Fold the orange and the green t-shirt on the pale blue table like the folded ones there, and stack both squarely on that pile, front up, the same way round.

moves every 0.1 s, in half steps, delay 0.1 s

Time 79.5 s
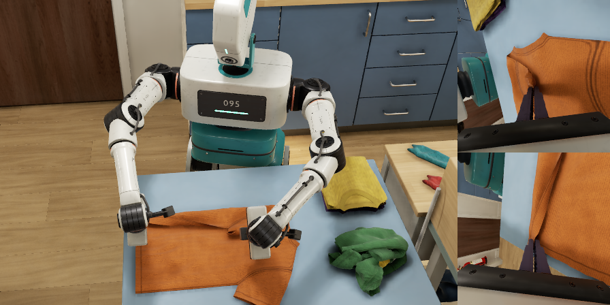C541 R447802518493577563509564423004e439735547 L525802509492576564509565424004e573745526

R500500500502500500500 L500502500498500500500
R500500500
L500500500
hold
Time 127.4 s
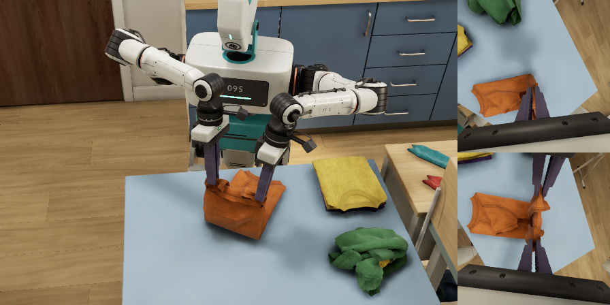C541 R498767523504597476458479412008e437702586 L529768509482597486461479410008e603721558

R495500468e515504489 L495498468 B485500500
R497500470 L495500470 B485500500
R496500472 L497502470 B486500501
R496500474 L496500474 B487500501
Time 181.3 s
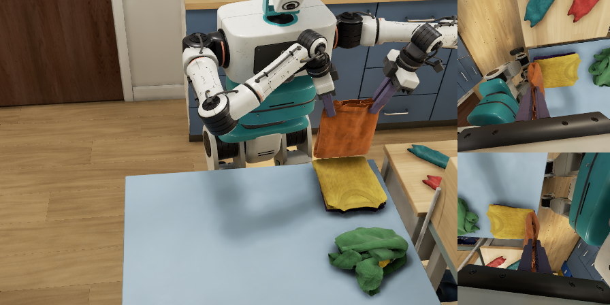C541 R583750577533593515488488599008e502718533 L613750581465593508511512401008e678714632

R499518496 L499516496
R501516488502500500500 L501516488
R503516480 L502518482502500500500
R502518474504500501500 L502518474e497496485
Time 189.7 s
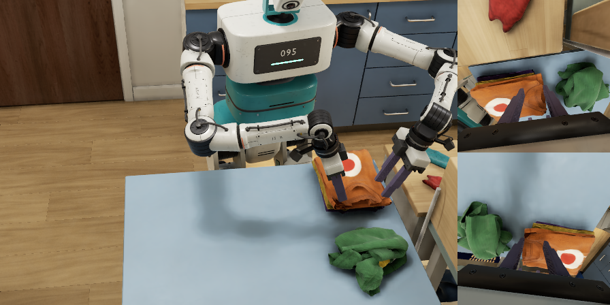C541 R588785532533594506488498599050e492736533 L618785536466594498512502401050e669726607

R503502476489500502500 L503500476491500496500
R501500476491500502500 L501500476491500496500
R501500476492500500500 L501500478490500498500
R503500480490500500500 L502502482490500498500
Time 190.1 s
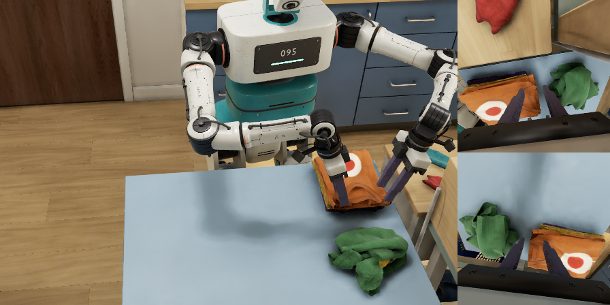C541 R589785527532595499488505599050e493735533 L619784530469595491511494401050e669726606

R501498488491502502500 L503500488493500496500
R498490498495502505500 L499490496495498493500
R498480502496500507500 L498480502498498491500
R495464505498500508500 L492464506502500492500e497476493
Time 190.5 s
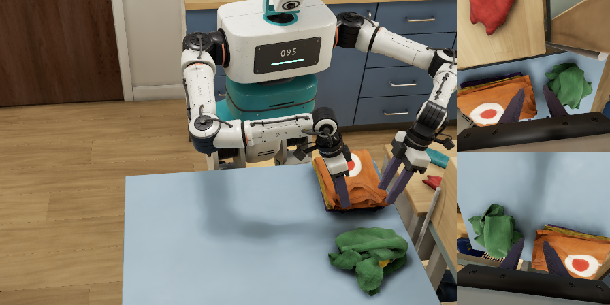C541 R589783525530595493489510599050e494733533 L619783528473595486512489401050e669726606

R492450508500502510500 L492450506502500492500e495464487
R489440512500502510500e513456497 L489440512502498490500e497466487
R489440514500500508500 L488440516502498492500
R492460508 L492460508499500494500
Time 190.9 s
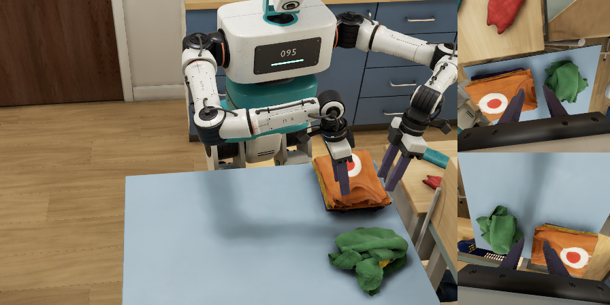C541 R587772526523597492489511599050e498726532 L617772530479597487512490401050e668720604

R497490503500500502500
hold
hold
R470494495501500494500 L486500489502500498500
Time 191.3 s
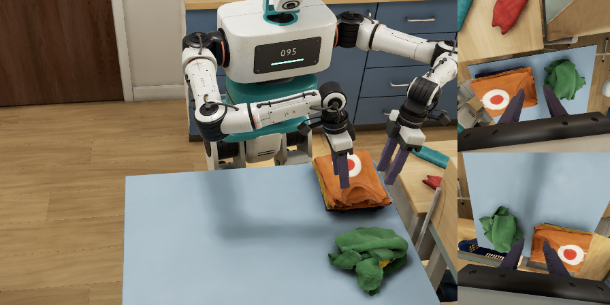C541 R586769527522597492489511599050e498722532 L616769531481597487512489401050e667717603

R441490489503500488500 L471502475503500497500
R428492482502500484500 L462504467504500493500
R432494482501500486500 L466504468504498493500
R438494484503500486500 L468504468501498494500
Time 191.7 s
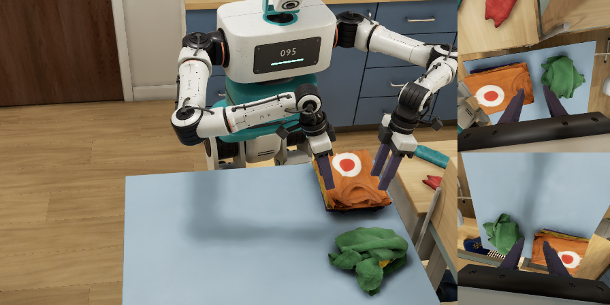C541 R574767525531595493490511599050e484725531 L610769526485598490511492401050e662716596

R440496482503500486500 L466506468501500494500
R441498478501500486500 L464508467502500492500
R442500476501500486500 L465508465502498492500e452488458
R444502477502500484500 L465510465501498494500
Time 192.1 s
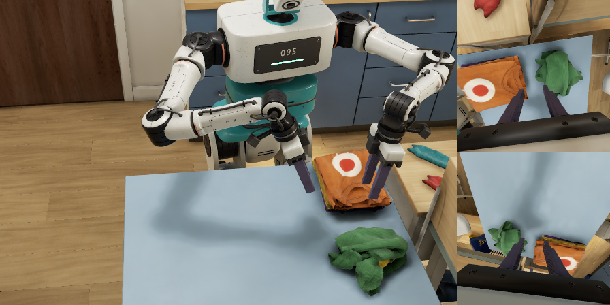C541 R561766520541591494491511599050e465729535 L603771518490599492512493401050e653716586

R446504475500498482500e417512538 L465512465501500494500
R449506472498500481500 L465512463501500494500
R452508468496500481500 L463514463501500494500
R452512466496500481500 L463518463502500492500
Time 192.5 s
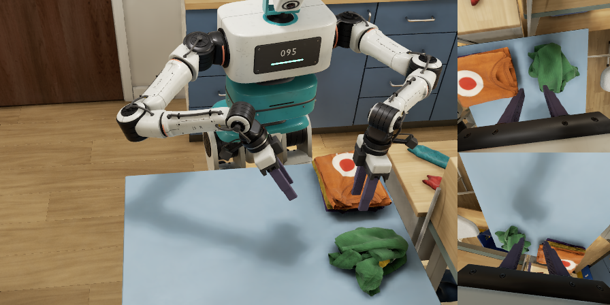C541 R549767514554584494492512599050e448732543 L595773510494600494512494401050e642714578

R453514465498500481500 L464520461500500492500
R456516461498500481500 L462520460499500494500
R461516462498500481500 L465520463499500494500
R477510476 L479512477
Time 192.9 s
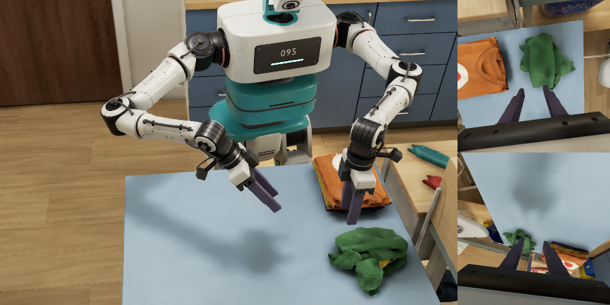C541 R539770506565575492494515599050e436735552 L587778502500600495512495401050e627715571

R492504492499500496500
hold
L502500500
hold
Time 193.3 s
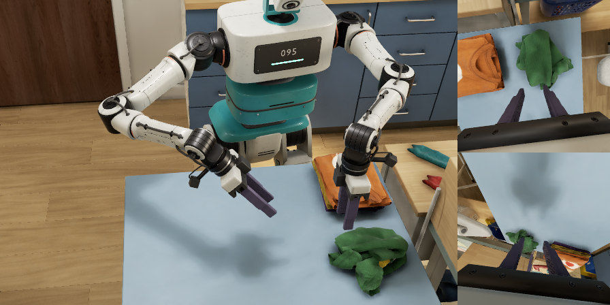C541 R537771504568573492495516599050e433736555 L585779500501600495511494401050e621716569

hold
L502530500502500500500
L504560501504500501497
L506568501506500501500
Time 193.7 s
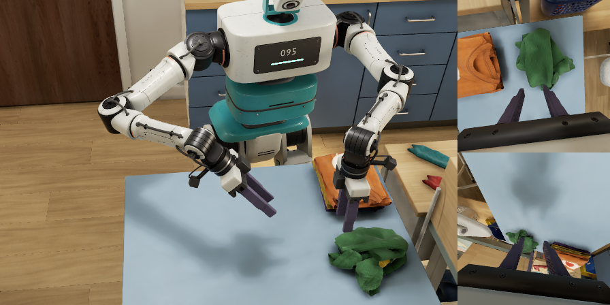C541 R537771504568573492495516599050e433736555 L585783500501600496511496401050e621717569

L503560503504500501500
L503550503504500501500e489518495
L502542500504500499497
L500532500
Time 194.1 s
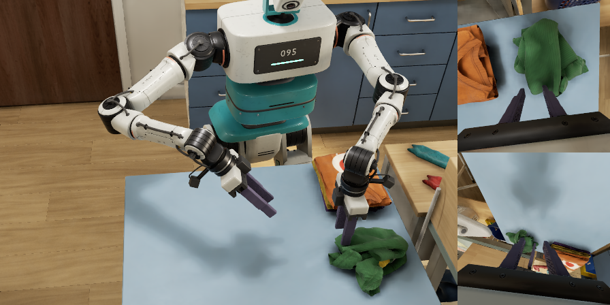C541 R537771504568573492495516599050e433736555 L586796500500600500512500401046e619724569

L500526500
L502522500
L500522500
L500520500
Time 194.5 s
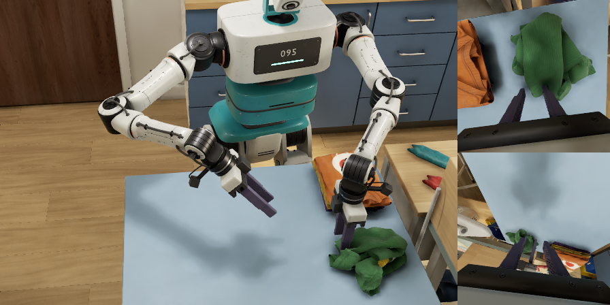C541 R537771504568573492495516599050e433736555 L586802501500600500512500401046e618727568

L500516500
L500512500
L500508500
hold
